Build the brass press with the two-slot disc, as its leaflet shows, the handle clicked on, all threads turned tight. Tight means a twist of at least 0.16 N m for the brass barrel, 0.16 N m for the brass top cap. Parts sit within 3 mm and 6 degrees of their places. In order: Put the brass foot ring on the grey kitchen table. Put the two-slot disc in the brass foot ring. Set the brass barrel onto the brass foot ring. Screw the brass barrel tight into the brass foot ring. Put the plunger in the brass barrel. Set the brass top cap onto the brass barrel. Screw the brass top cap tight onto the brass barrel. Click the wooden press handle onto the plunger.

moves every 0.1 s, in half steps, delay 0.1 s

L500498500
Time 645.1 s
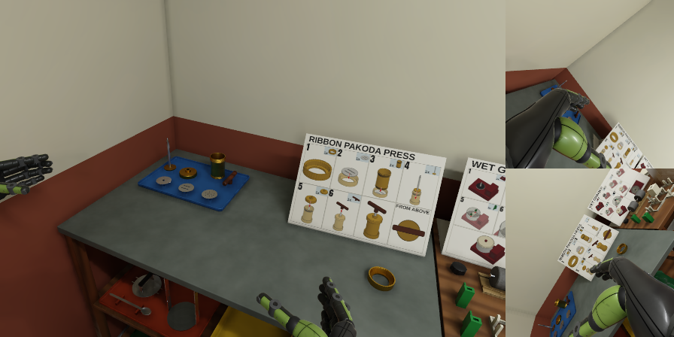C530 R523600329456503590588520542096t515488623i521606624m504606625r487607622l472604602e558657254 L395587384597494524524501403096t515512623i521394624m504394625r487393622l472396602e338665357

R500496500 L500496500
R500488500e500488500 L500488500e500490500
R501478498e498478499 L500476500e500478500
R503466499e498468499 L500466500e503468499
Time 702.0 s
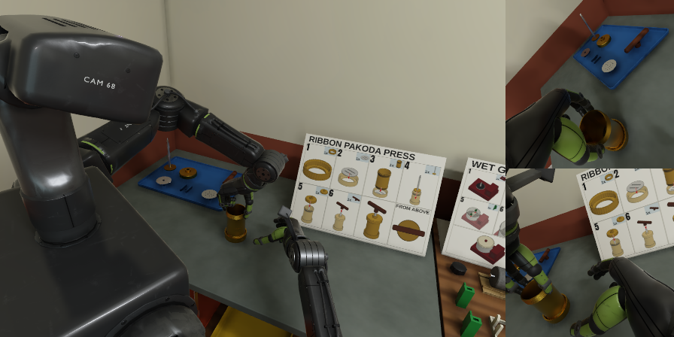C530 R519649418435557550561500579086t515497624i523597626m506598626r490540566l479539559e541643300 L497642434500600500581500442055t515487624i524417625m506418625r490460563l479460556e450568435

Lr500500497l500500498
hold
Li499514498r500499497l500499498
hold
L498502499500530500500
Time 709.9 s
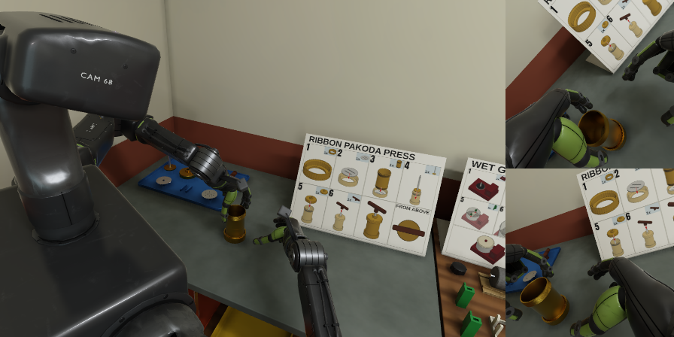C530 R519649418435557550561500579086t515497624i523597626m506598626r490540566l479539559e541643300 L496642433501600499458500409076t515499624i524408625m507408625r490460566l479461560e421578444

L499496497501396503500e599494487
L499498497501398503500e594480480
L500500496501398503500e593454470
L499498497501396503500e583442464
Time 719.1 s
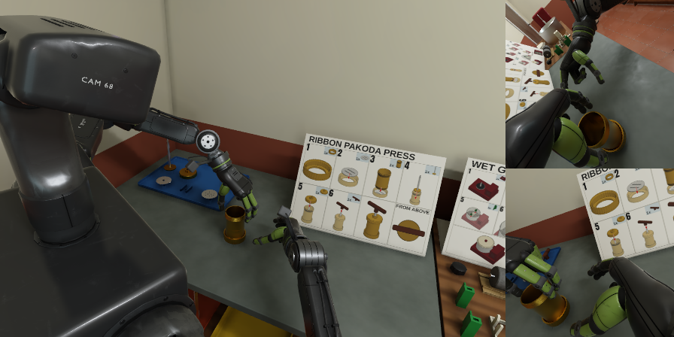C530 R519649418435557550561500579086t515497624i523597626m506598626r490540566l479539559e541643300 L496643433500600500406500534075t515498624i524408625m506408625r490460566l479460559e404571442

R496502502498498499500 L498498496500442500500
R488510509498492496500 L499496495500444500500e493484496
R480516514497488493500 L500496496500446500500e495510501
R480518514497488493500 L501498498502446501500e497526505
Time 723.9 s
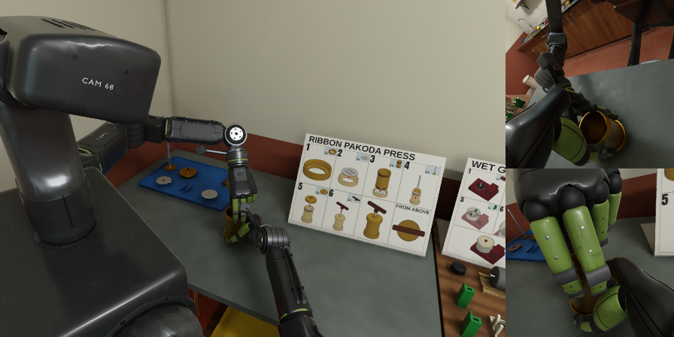C530 R495664432433568530540499592059t517510624i524581625m506586625r490543556l478542551e532641320 L497643433501600500485500599054t519488624i524418625m505420625r490457556l478458551e424587443

Rt500521498 Lt497464491m501515496
hold
hold
L496504495499518502500t495464491
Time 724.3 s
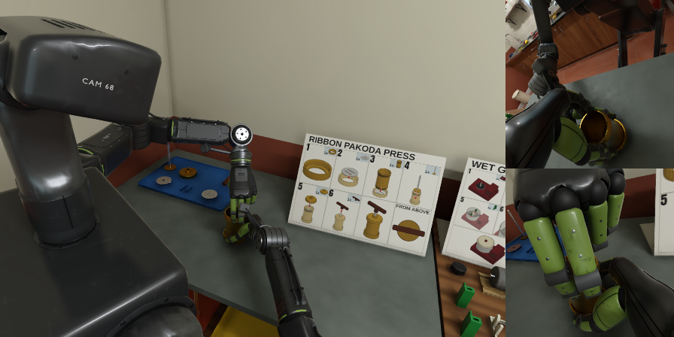C530 R495664432433568531541498591059t517509625i524581625m506586625r490543556l478542551e532641320 L497643433501600501488500599054t520488624i523418625m505420625r490457556l478458551e425587443

Rt499524497 L496504495499528502500
L496504495499522502500t493464491e523494497
Rt498529495i497493499m501488498
Rt497530494 Lt490463491m501514497
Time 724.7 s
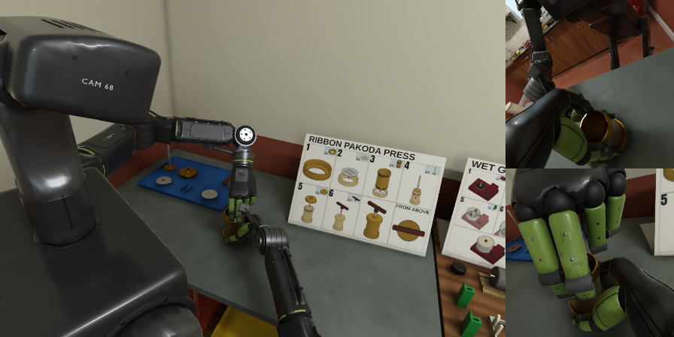C530 R495664432434568531541498591059t518509625i524580625m506585625r490543556l478542551e532642320 L496643433501600500500500600054t521488624i523418625m505421625r490457556l478458551e428586443

hold
Rt498521497i499495500m501491499 L499504495t493472495i500513499m501511498
Rt499507500i500498500m500497500 Lt498491499i500504500m501504499
Rt500499500i501501500m500501500 Lt501501500i500499500m500499500
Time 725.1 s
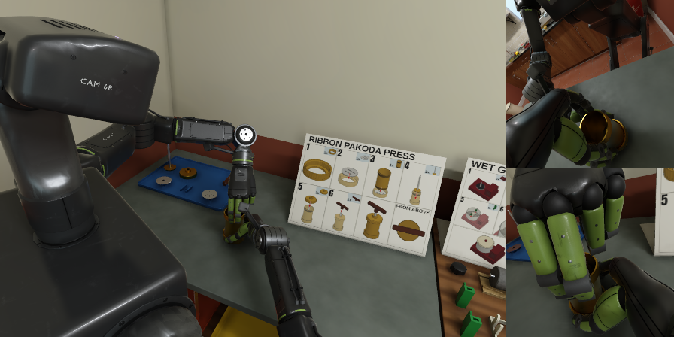C530 R495664432433568531541499591060t518508625i524581625m507586625r490543556l478542551e532641320 L496643433501600500500500600054t520489624i523418625m505420625r490457556l478458551e428586443

Rt500497500i500503500m500503500 Lt501503500i500497500m500497500
Rt500496500i500506500m500505500 Lt500504500i500495500m500495500
Rt499490500i499516500m500511500r500500503l500498504 Lt497516499i500483500m501482500r500502504l500502503
Rt498490500i499516500m500507501r500499504l500499503 Lt495515499i500488500m501486500r500501504l500501503
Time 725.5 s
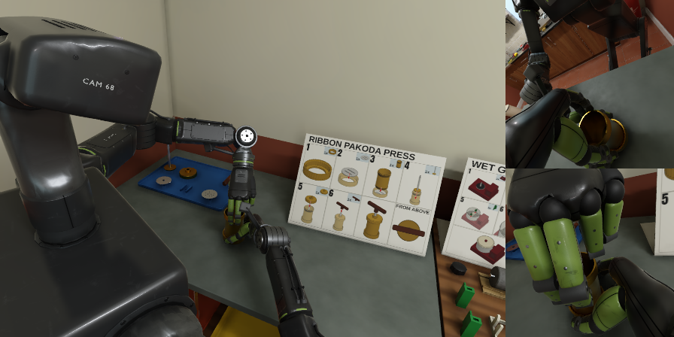C530 R495664432433568529540500592072t518503625i524588625m507590625r490543556l478542551e532641320 L496644433500600500502500600068t521495624i523411626m505413625r490457556l478458551e429587443

Rt498495500i499510500m499507501r500498507l501498506 Lt495509500i500493500m501491500r500502507l501502506
Ri500501500m499503500r500499504l500500503 Lt497500501l500501503
Rt499502500i500497500m499503500r500501504l500500503 Lt498497501r500500504
Rr500500502l500500502 Lr500500502l500500502
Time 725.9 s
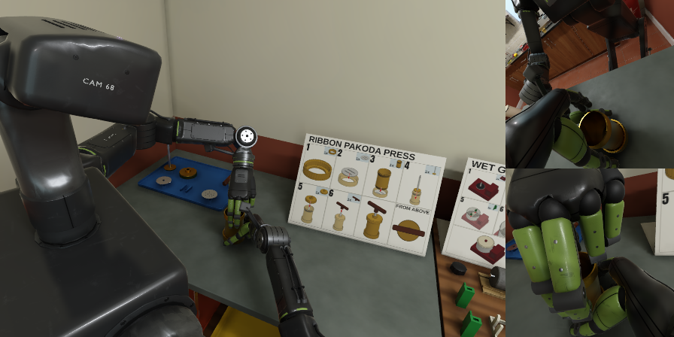C530 R495664432433568529540500592084t516497625i523597625m507596625r490541563l478540557e532641320 L496644432500600500502500600085t516503625i523404626m506404625r490459563l478460556e429587443

Rm499502500r500500502 Lr500500502
hold
Rr500499501l501500501 Lr500500502l500500501
Rm499501500r500499501
R505498496 L499492497t500496500i500504500m500506500l501501502
R524494487r500500501l500499501 L499468502500498500500t500490500i500510500m500512500
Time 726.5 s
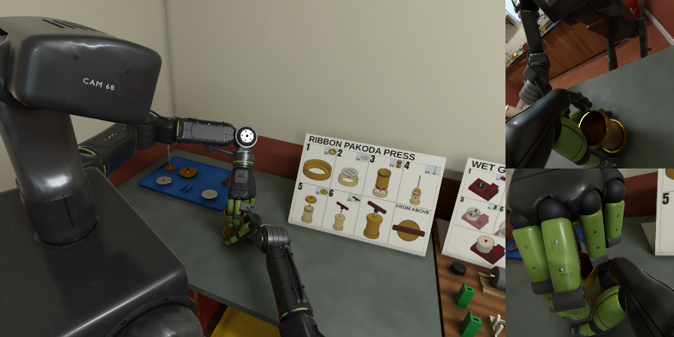C530 R495664432433568529540500592083t516498625i523595625m507597625r490540565l479540559e532641320 L496643433500600500502500600082t515502625i523405626m506405625r490459566l478461559e429586443

R551486475500502500500m499500500 L497442510500490500500t500490500i500510500m500512500r500501500
R566472461502508504500m499499500 L489442533502470501500t500491500i500510500m500512500
R568460450505514508500m500499500 L479452558502448501500t500491500i500510500m500512500
R561452446507522511500m501499500 L468462579500430500500t500491500i500510500m500512500
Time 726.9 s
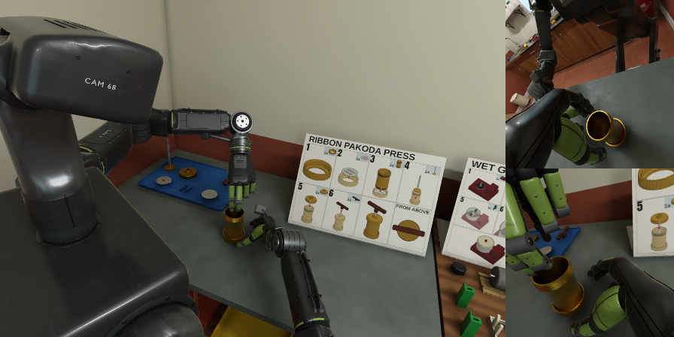C530 R509659425433566534545500589083t516498625i523595625m505596625r490540566l478539560e539641311 L494632440500600500480500598056t515490625i523418626m506421625r490460566l479461560e422583444

R550448448508526514500m501499500 L461470591500420500500t500491500i500511500m500505500e426488499
R539456456507524511500 L456476592500416500500t500491500i500506500m500505500e423486496
R528466465506518509500 L455476590502416501500t500500499i500502500m500501500
R514482481504510505500 L454480587502416501500t500493499i500505499m500507499r500500499l500500499
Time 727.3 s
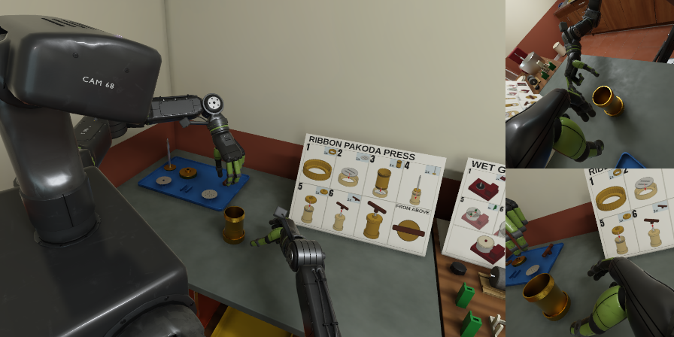C530 R518649416435558549560499580082t516498625i523595625m506596625r490540566l478539560e541644299 L484627461500600500426500567037t515480625i523427626m506429625r490460566l479461560e405580443

L454480584503416499500t500496500i500503500m501501500r500499500
R501498498 L447484583503416499500t500491499i500506499m500504499r500500499
L446484582502416501500t500499500i501500500m500498500r500500501e445494483
L444484581502416501500i500499500e454490484
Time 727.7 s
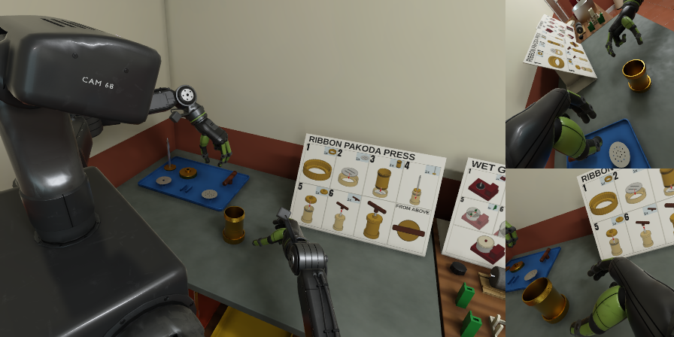C530 R518649416436557551561499579082t516498625i523595625m506596625r490540566l478539560e541644298 L473624480500600499400500509027t515474624i524432625m506432625r490460566l479461559e391580439

L442484577502416501500l500500501
L438486575502416501500i500499500
L438488575502416501500
L437490574502416501500
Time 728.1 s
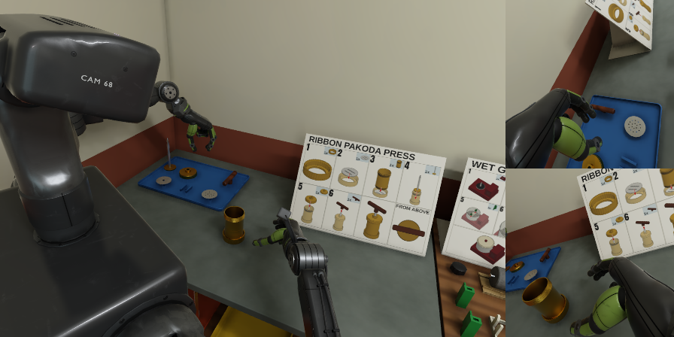C530 R518649415436557551561499579082t516498625i523595625m506596625r490540566l478539560e541644298 L460621498500600499415500447032t515477624i524430625m506430625r490460567l479461560e383579436

L435490573503414502500
L431490571503414502500
L428492569502416501500e515488507
L425496567501416503500
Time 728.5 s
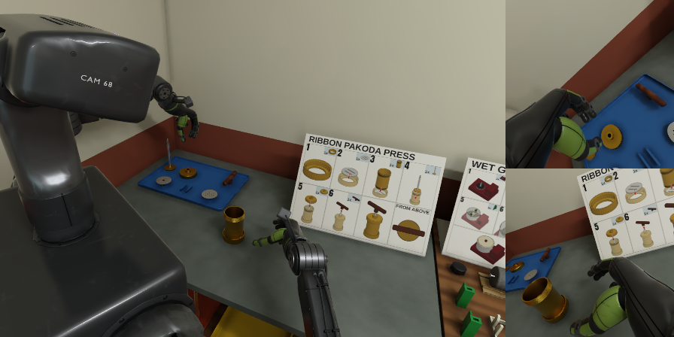C530 R518649416436557550561499579082t516498625i523595625m506596625r490540566l478539560e541644298 L444620514501600499464500407032t515477624i524430625m506430625r490460567l479461560e383578436

L424498564501416503500
L425506558501420503500
L429512551502426504500
L450524533502448504500
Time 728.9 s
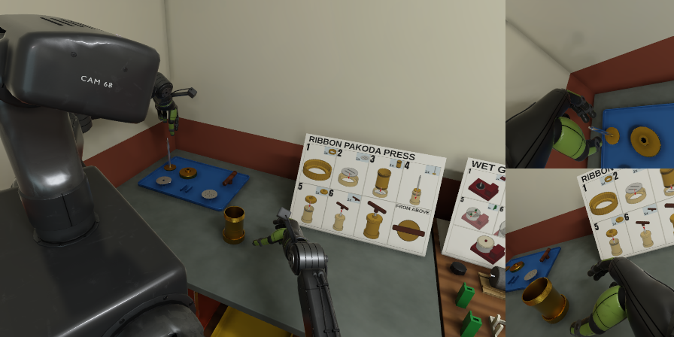C530 R518649416436557550561499579082t516498625i523595625m506596625r490540566l478539560e541644298 L428621528501600500524500403032t515477624i524430625m506430625r490460567l479461560e391577439

L473532514501472503500
L486522503501488503500
hold
hold
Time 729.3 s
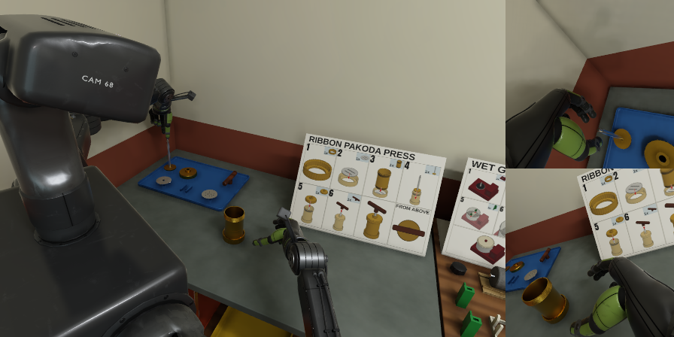C530 R518649416436557550561499579082t516498625i523595625m506596625r490540566l478539560e541644298 L424626531500600500537500407032t515477624i524430625m506430625r490460567l479461560e394578440

hold
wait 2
L500496496
L501496494
hold
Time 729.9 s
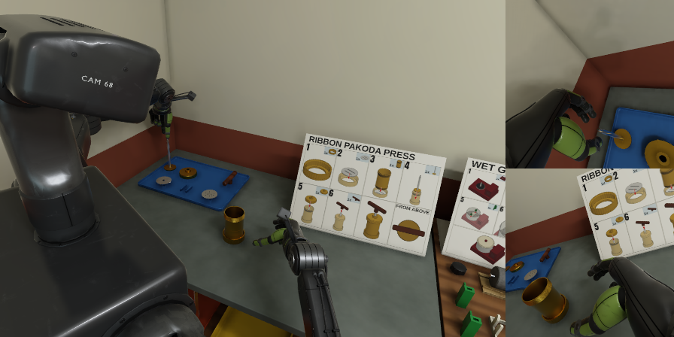C530 R518649416436557550561499579082t516498625i523595625m506596625r490540566l478539560e541644298 L424626531500600500536500407032t515477624i524430625m506430625r490460567l479461560e393578440

hold
hold
L501504498t500497500i500501500m500501500r500500499
L500514500t501487498i499506499m500506499r500500498l500499498
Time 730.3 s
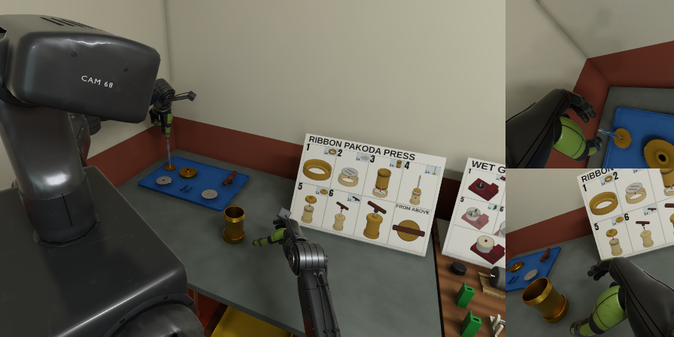C530 R518649415436557550561499579082t516498625i523595625m506596625r490540566l478539560e541644298 L424627530500600500536500407031t515476624i524430625m506430625r490460567l479461560e394578440

L500524500t500496500i500502500m500502500r500500499l500500499
L500530500t501486496i499508498m500507498r500499498l500500498
L501532498t500499500i500501500m500501500r500500501l501500501e510504503
L500530496t499505501i500499501m500499501
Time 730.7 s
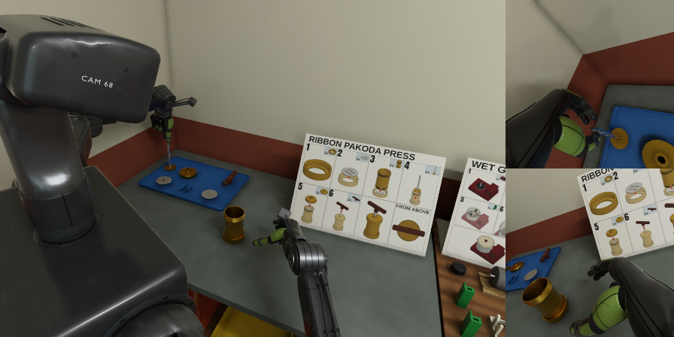C530 R518649416436557550561499579082t516498625i523595625m506596625r490540566l478539560e541644298 L424634531500600500536500407013t516464622i523437624m506436624r490460565l479461558e395580441

L500520496
L498512496m500498501
L498504496
L499500497
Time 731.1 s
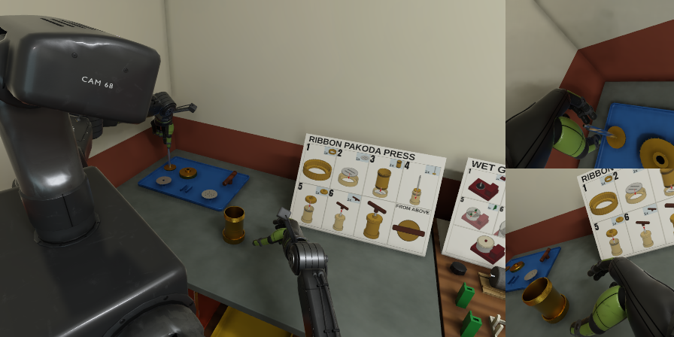C530 R518649416436557550561499579082t516498625i523595625m506596625r490540566l478539560e541644298 L424638531500600500536500407025t514473624i523433626m506433625r490460566l479461560e395581441

hold
hold
Lt501495500i500506500m500505500
hold
Li500507500m500505500
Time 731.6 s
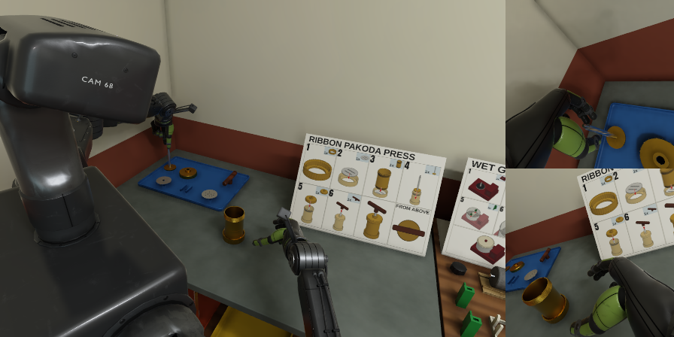C530 R518649416436557550561499579082t516498625i523595625m506596625r490540566l478539560e541644298 L424638531500600500536500407021t515471624i523436626m506435625r490460566l479461560e395581441

Lt500496500i500507500m500505500
Lt500496500i500506500m500505500
Li500507499m500505500
Lt500496500i500507499m500505500
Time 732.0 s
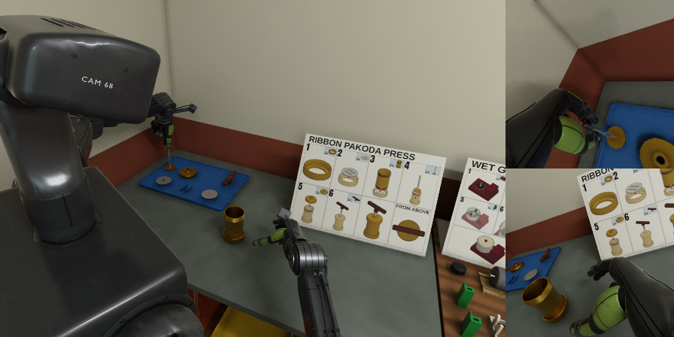C530 R518649416436557550561499579082t516498625i523595625m506596625r490540566l478539560e541644298 L424638531500600500536500407009t515466624i524444626m506442626r490460566l479461560e395581441

Lt500496500m500505500
Lt500501500m500505500
Lt500497499i500501500m500501499
Lt501492497i499502499m500502498r500500498l500500499
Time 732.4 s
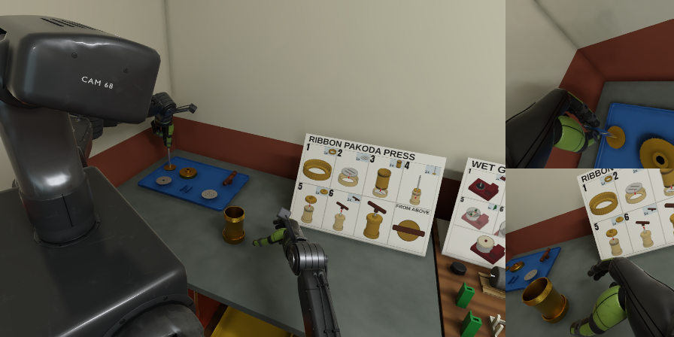C530 R518649415436557550561499579082t516498625i523595625m506596625r490540566l478539560e541644298 L424638531500600500536500407003t515466625i524449625m506446626r490460566l479461560e395581441

L500496496t501487496i499504498m500503497r500500497l500500497
Lt501491497i499503498
Lt500492498i499504499m500505498r500500497l501500497
Lr500500497l501500498
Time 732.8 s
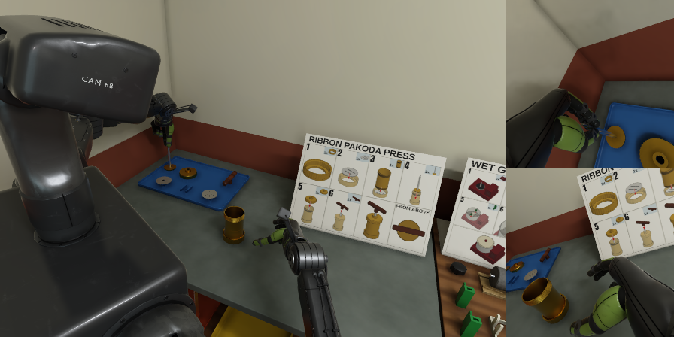C530 R518649416436557550561499579082t516498625i523595625m506596625r490540566l478539560e541644298 L424638531500600500536500407000t516463624i524449625m506445625r490460563l479461557e395581441

Li499504499l501500498
Lt500491497m499506497r500500497l500500498
Lt500490497i499504498l500500498
Lm499507497r500500497l500500498
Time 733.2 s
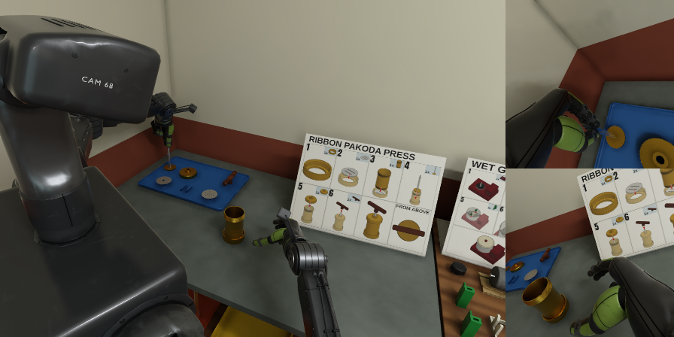C530 R518649416436557550561499579082t516498625i523595625m506596625r490540566l478539560e541644298 L424638531500600500536500407000t515463624i524451625m506445625r491460560l479461554e395581441

Lt501490497l500499498
L498494496t501492498i499502500m500506498r499499498
Ll500499499
Li499502499m500506497l500499499
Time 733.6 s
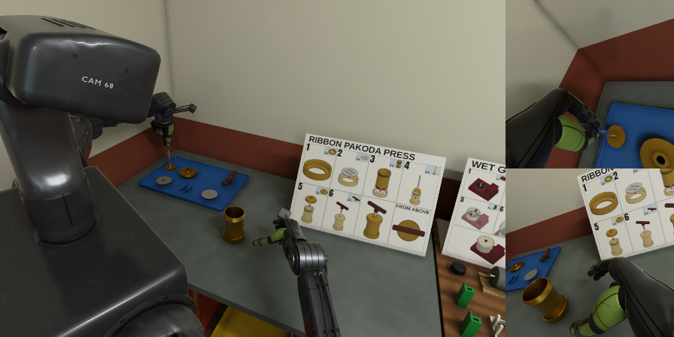C530 R518649416436557550561499579082t516498625i523595625m506596625r490540566l478539560e541644298 L424638531500600500536500407000t516462624i523450625m506445626r490460557l479460552e395581441

Lr500499499
hold
L500484496
L502464492t499492497i499503499r500498499l500499499
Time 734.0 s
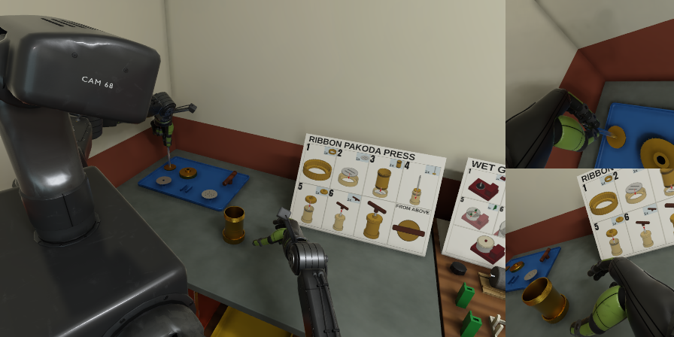C530 R518649416436557550561499579082t516498625i523595625m506596625r490540566l478539560e541644298 L424637531500600500536500407000t516462624i524450625m506446626r490459557l479459551e394580441

L513448478500506500500
L532444454500514500500
L545448434500518500500t499491497i499504499m500506497
L554454423498522499500t499490497m500507497
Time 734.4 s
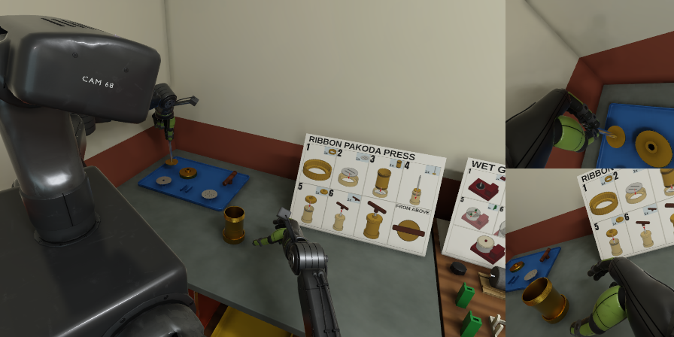C530 R518649416435557550561499579082t516498625i523595625m506596625r490540566l478539560e541644298 L430626523500600501528501404000t516462624i523450625m506446626r490457556l478458551e388578438

L557462418498524499500t499489496i499505498m500508496
L559466419498524499500
L560468417498524499500e487494494
L561470415498526499500i499503499e491490495
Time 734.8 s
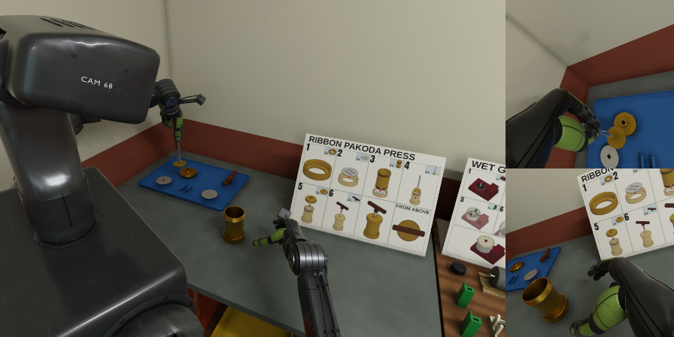C530 R518649416436557550561499579082t516498625i523595625m506596625r490540566l478539560e541644298 L443619505500600501511500401000t516462624i524451625m506446626r490457556l478458551e382577436

L561472415500526500500e495492497
L559474414499524502500e504492500
R499496497500500500500e505496503 L559474414497524501500
L562474414498526499500
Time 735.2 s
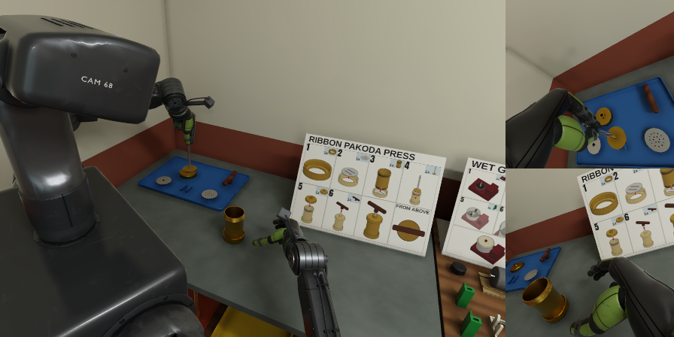C530 R518649415435557550561500579082t516498625i523595625m506596625r490540566l478539560e541644298 L456614487500600501492501400000t516462624i524451625m506446626r490457556l478458551e382575435

L561474415498526499500
L561478415497526501500
L561480415498524499500
L562480414498524499500
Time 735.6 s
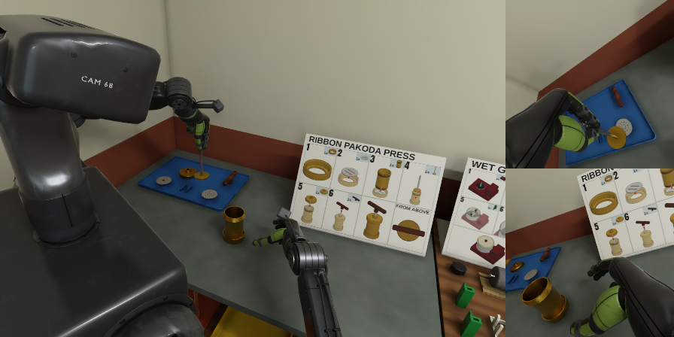C530 R518649416435557550561500579082t516498625i523595625m506596625r490540566l478539560e541643298 L469609469500600500473500404000t516462624i524451625m506446626r490457556l478458551e387573437

L559480414500526500500
L559480414500526500500
L559484414498526499500e544472508
L561486415498526499500
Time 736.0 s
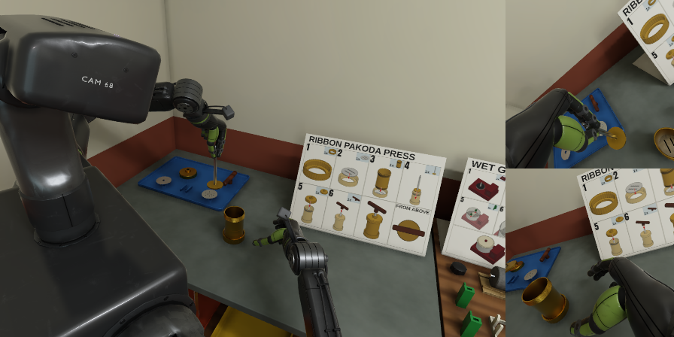C530 R518649416435557550561500579082t516498625i523595625m506596625r490540566l478539560e541643298 L483606450500600500454500411000t516462624i524451625m506446626r490457556l478458551e396568439

L558490416500524500500
L557498418500524500500
L545512434498518499500
L527526460498512499500
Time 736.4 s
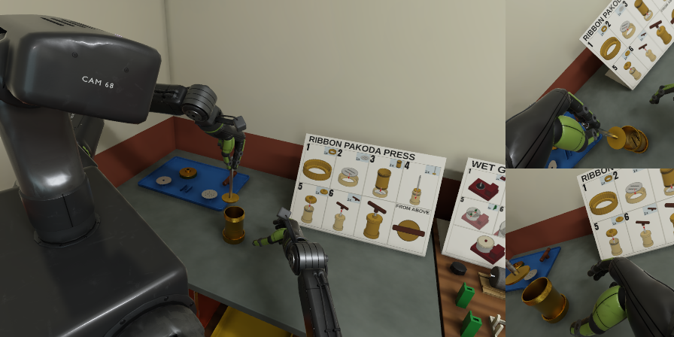C530 R518649415435557550561500579082t516498625i523595625m506596625r490540566l478539560e541643298 L495607434500600500440500420000t516462624i524451625m506445626r490457556l478458551e408564441

L512526479
L502512492500502500500
hold
hold
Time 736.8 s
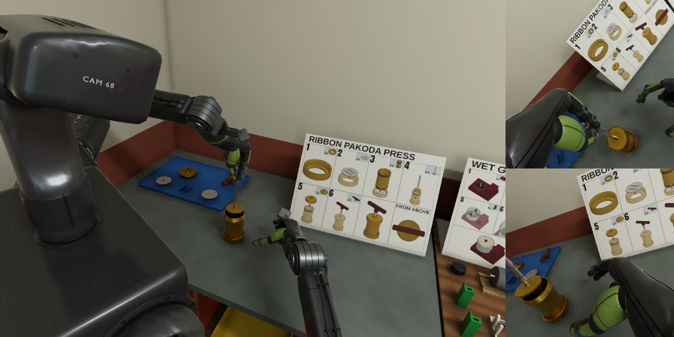C530 R518649416435557550561500579082t516498625i523595625m506596625r490540566l478539560e541643298 L496610432500600500438500422000t516462624i524451625m506445626r490457556l478458551e410565441

hold
L500498500
L499502502
L498510503
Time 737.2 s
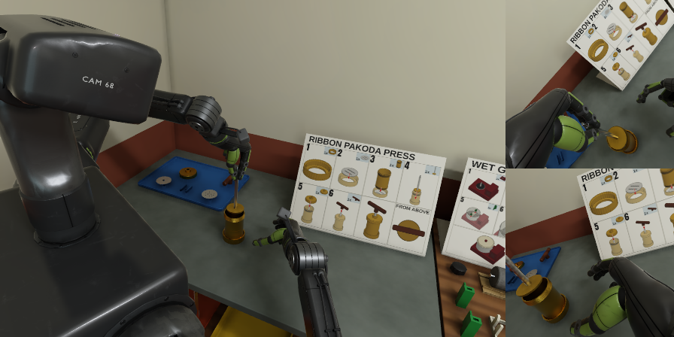C530 R518649415435557550561500579082t516498625i523595625m506596625r490540566l478539560e541643298 L496611432500600500438500422000t516462624i524451625m506445626r490457556l478458551e409566441

L497514505e496502500
L496516502
L498518499
L500524496
